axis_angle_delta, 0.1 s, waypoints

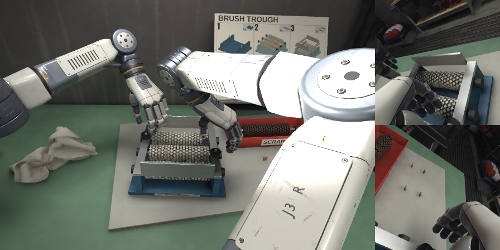R 549 -263 144, 0 0 -100, -1 -100 0, 46, tips 15 16 124, 21 78 125, 4 78 125, -13 78 122, -28 80 110. L 591 -56 144, 0 0 -100, 62 79 -1, 46, tips 15 -16 124, 21 -78 126, 4 -78 125, -12 -78 122, -28 -80 109. Base. Camera 77 -231 507, 82 9 -56, 13 -99 4

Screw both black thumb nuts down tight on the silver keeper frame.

right position: -0.1 -0.2 3.3; rotation: -0.31 -0.03 0.95 7.9; gripper: 6.6; thumb: 0.0 -1.6 0.0; index: 0.0 1.5 0.0; middle: 0.0 1.5 0.0; ring: 0.0 1.5 0.0; little: 0.1 1.1 -0.1
left position: -0.2 0.2 3.3; rotation: -0.22 0.13 0.97 9.8; gripper: 6.5; thumb: 0.0 1.5 0.0; index: 0.0 -1.4 0.0; middle: 0.0 -1.5 0.0; ring: 0.0 -1.4 0.0; little: 0.0 -1.4 -0.2
base: 0.0 0.0 0.0
